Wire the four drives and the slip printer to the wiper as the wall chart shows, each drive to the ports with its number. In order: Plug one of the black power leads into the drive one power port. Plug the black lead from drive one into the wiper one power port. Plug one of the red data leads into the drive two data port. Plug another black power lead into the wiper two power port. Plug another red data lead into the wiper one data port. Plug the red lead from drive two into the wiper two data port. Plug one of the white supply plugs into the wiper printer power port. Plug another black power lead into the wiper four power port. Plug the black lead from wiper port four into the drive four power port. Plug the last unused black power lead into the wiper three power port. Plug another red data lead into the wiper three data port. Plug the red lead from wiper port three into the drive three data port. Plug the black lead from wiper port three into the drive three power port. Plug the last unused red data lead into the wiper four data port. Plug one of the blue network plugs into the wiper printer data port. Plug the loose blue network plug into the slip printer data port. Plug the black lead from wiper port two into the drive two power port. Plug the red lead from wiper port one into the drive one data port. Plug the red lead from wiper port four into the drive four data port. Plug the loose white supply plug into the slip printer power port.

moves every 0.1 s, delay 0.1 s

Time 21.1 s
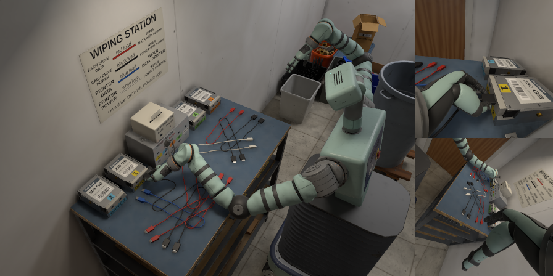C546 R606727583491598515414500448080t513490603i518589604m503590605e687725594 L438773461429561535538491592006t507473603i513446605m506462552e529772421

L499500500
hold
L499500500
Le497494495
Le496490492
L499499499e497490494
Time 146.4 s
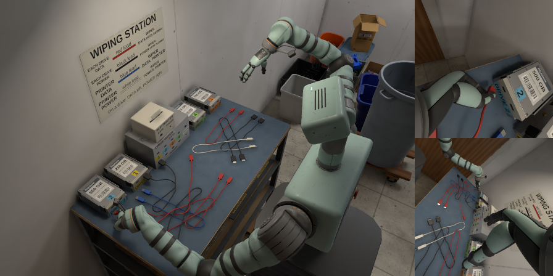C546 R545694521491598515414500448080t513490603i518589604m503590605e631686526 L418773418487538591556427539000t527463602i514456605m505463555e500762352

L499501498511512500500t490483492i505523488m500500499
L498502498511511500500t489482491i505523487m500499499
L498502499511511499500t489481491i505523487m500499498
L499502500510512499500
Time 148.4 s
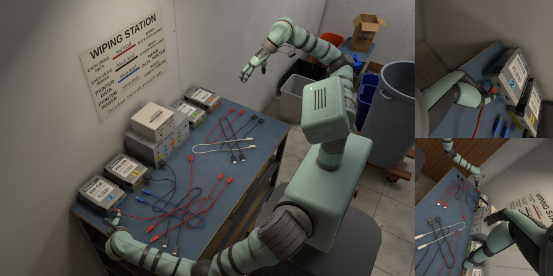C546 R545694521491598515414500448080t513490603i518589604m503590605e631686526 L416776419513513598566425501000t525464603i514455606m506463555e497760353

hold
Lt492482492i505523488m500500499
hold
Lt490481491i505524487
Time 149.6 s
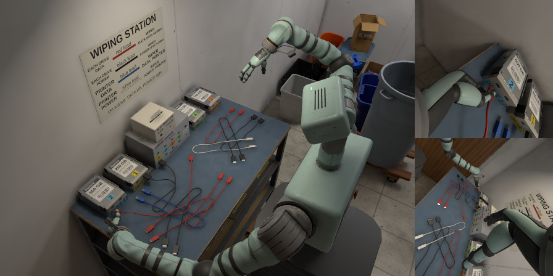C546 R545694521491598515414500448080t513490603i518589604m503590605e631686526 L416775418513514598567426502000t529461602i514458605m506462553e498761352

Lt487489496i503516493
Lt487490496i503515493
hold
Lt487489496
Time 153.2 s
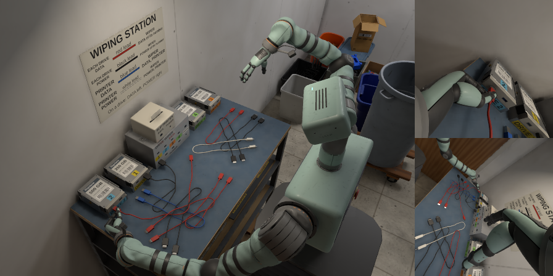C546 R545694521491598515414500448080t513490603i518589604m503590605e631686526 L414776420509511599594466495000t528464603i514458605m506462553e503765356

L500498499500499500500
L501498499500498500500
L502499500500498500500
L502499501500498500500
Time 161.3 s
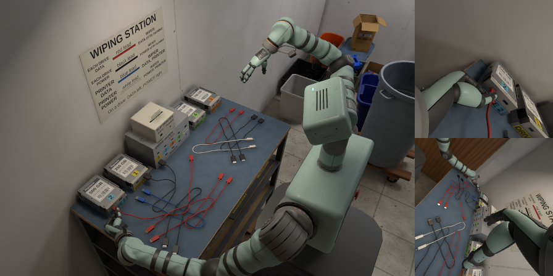C546 R545694521491598515414500448080t513490603i518589604m503590605e630686526 L413777421505510599594467499000t529467603i515461604m506462553e503765357

Lt486489497i501507497
Lt485493499i500503499m500501502
hold
Lm500501503
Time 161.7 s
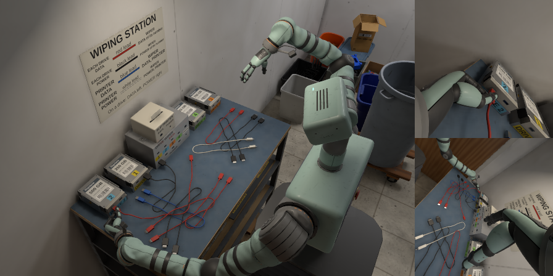C546 R545694521491598515414500448080t513490603i518589604m503590605e630686526 L413777421506511599594466498000t528468604i514460604m506463553e503765356

hold
L497497505500499500500t486490498i501505498m500500502
L497498505
L497498506501501500500
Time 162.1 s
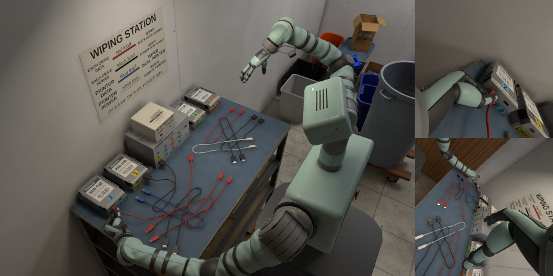C546 R545694521491598515414500448080t513490603i518589604m503590605e630686526 L412777421505511599594466499000t528469605i515461604m506463556e503765357

L496498506502503500500
L496498506501500499500
L497497506499497499500
L497497506
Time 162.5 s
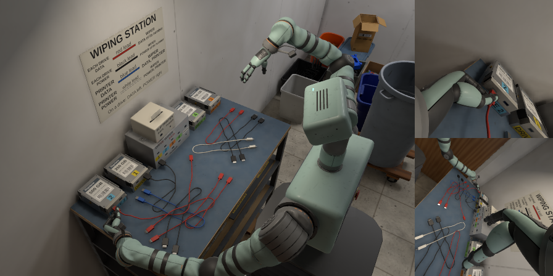C546 R545694520491598515414500448080t513490603i518589604m503590605e630686526 L412777421505509599594465498000t527470605i515461604m506463557e502764357

L496497507500500500500
hold
L496497506500501500500
hold
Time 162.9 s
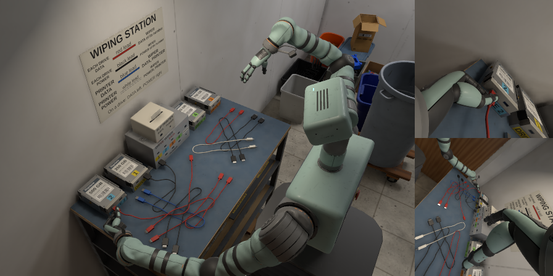C546 R545694520491598515414500448080t513490603i518589604m503590605e630686526 L412777421506509599594465497000t527470605i515461604m506463557e502764357

hold
L497498506499500498500
L497498505499499495500t487486496i501506497
L497499505499499494500t487485496i501507497
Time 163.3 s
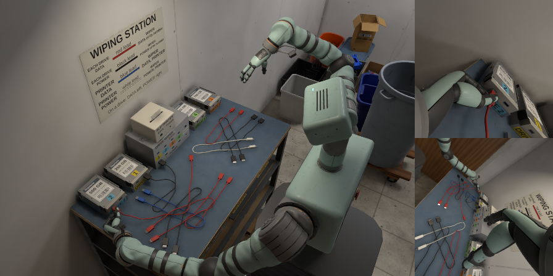C546 R545694520491598515414500448080t513490603i518589604m503590605e630686526 L412777421506509599592462498000t527470605i515460604m506463557e501764357

L497499505499500494500t488484495i502509496m500500499
L497499506499501495500
L497499506499500497500t488482494i502511495m500500498
L497497506t487480494i500511495m500499498
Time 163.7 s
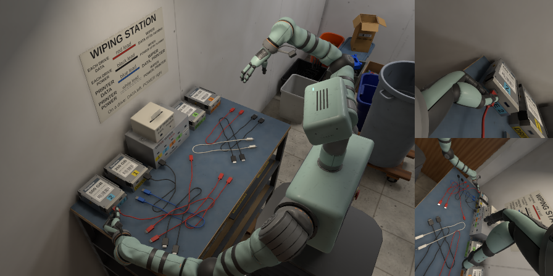C546 R545694520491598515414500448080t513490603i518589604m503590605e630686526 L411778421508510599590455498000t528472605i517461604m506463556e500763356

L498496506500500499500t487477493i500511495
hold
L497498505
L497499505
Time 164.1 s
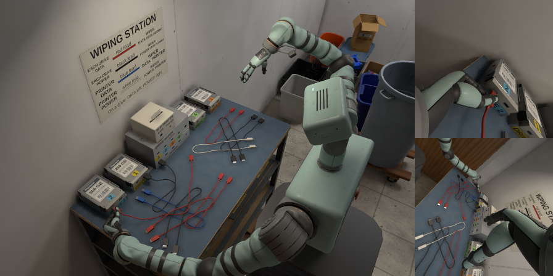C546 R545694521491598515414500448080t513490603i518589604m503590605e630686526 L411777421508509599589454497000t526471605i515461604m506462554e500762356

hold
hold
L498497505498500496500m500500499
L499497504497500492500
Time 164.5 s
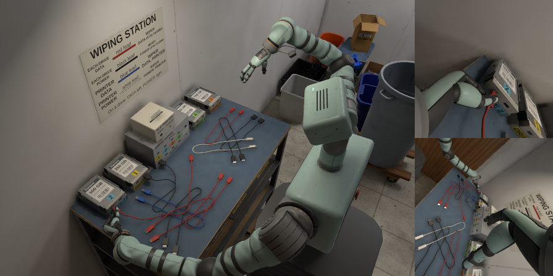C546 R545694521491598515414500448080t513490603i518589604m503590605e630686526 L411777421508510599588452498000t526472605i515461604m506462554e499762356

L499496504497500491500
L499496504498500491500
L498497504499500493500
L497497505500500495500
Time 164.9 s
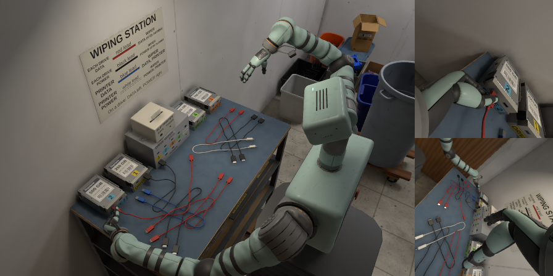C546 R545694521491598515414500448080t513490603i518589604m503590605e630686526 L412777421509512599581442499000t525472606i515461604m506462553e497761354

L496497505500499498500
hold
L496498506
L495498506500501499500
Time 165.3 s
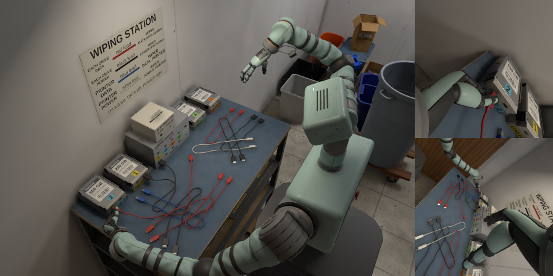C546 R546694521491598515414500448080t513490603i518589604m503590605e630686526 L412777421509511599580441500000t525472606i515461604m506462553e497760355

L495497506500502499500
hold
hold
L497496505496500494500t491474490i503515492
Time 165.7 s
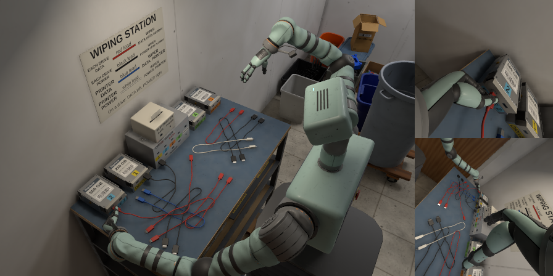C546 R545694520491598515414500448080t513490603i518589604m503590605e630686526 L411777421511511599580440498000t525472606i515461604m506462553e496759355

L498495505493500488500t492466484i505523486
L497495504492500486500t493464483i506525485
L497495503492500486500
L496496502492499487500
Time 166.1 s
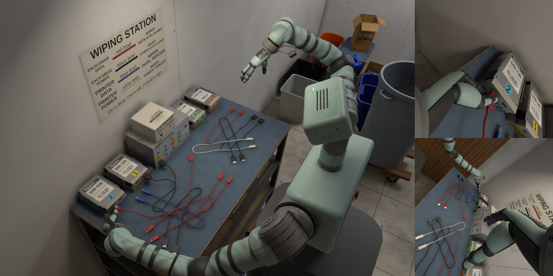C546 R546694521491598515414500449080t513490603i518589604m503590605e630686526 L412776422514519597567426505000t526471605i515462604m506462553e491755354

L495496502492500488500
L495498502495500492500
L495499503497500496500
hold
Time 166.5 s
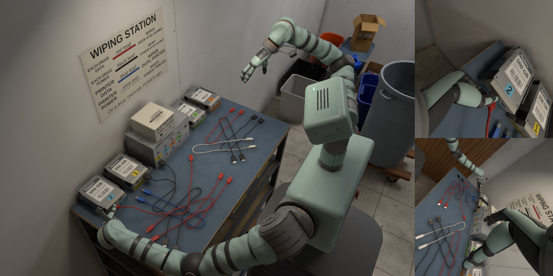C546 R546694521491598515414500448080t513490603i518589604m503590605e630686526 L412775422517525595559420510000t528471605i515463603m506462553e487750355

Lt486486497i500502499
Lm500501502
Li500502499m500501504
Lt493464483i506528482m500501503
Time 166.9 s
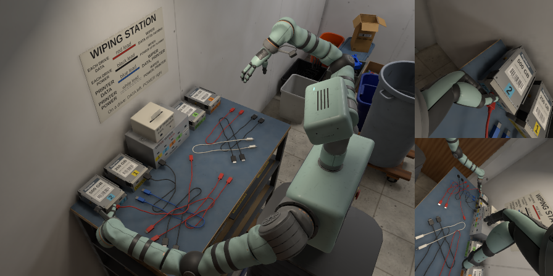C546 R546694521491598515414500448080t513490603i518589604m503590605e630686526 L411775422517526595558419511000t523471606i514457605m506463554e487750356

Lt498464483i507533479m500499500
Lt500464483m500500498
Lt500465483i507531481
Lm500500498
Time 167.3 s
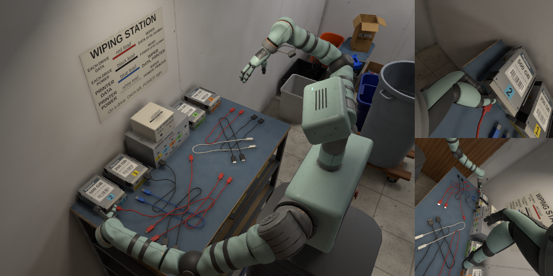C546 R545694521491598515414500448080t513490603i518589604m503590605e631686526 L411775422517525595558419511000t522470606i514457605m506463555e487750356

hold
hold
hold
hold
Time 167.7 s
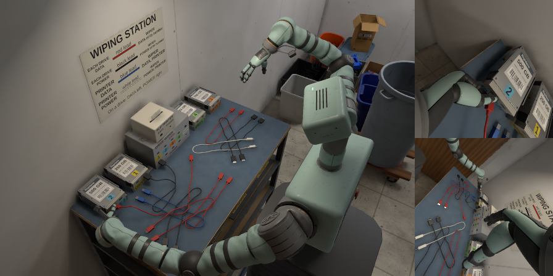C546 R545694521491598515414500448080t513490603i518589604m503590605e630686526 L411775423517526595558419511000t527469605i515460604m506463553e487750356

hold
hold
hold
hold
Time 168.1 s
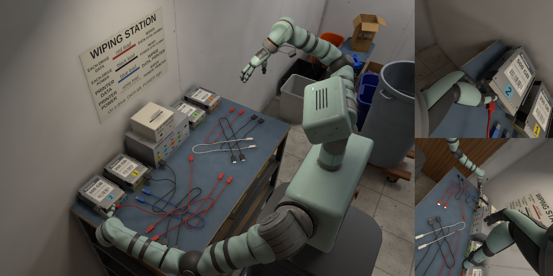C546 R545694521491598515414500448080t513490603i518589604m503590605e631686526 L411775423517526595558419511000t527468605i515461604m506463553e487750356

L501500497t492469486i506525485
L503500495t492472488i505522487
L505500494t490475490i504520489
L506500494501500500500t485495499i500499500m500500502
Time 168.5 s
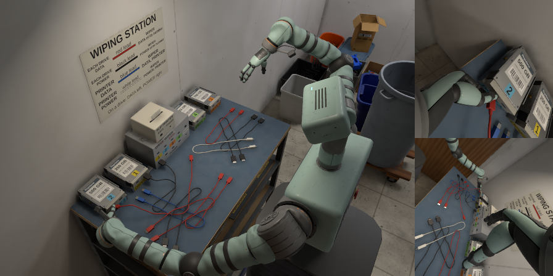C546 R545694521491598515414500448080t513490603i518589604m503590605e631686526 L412775421517526595558419511000t529466604i514460605m506463553e488751354

L505499496503502506500t485492498i501503499m500501504
L503499498505504513500t487483494i503514494
L502499498506505515500t492479492i504523490m500500501
L501499499507505515500t496479492i504523490m500499498
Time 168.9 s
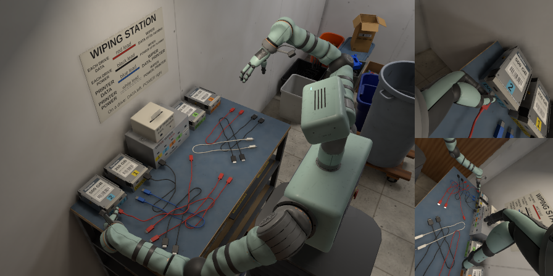C546 R545694521491598515414500448080t513490603i518589604m503590605e631686526 L413775420518522596570429503000t521468606i513454606m506463557e492755352

L501501499507505515500m500500497
L501500499506505516500t496478492m500500498
L501500499506505516500t496479492i504520491m500499498
L501500499507505515500
